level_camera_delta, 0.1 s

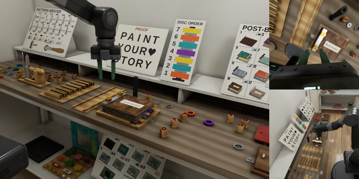R -102 309 915, 1 100 1, 100 -1 -4, 38. Base. Camera 462, 1 37 93, 100 -2 0

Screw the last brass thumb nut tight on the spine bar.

R481489484500500501500 B500500500
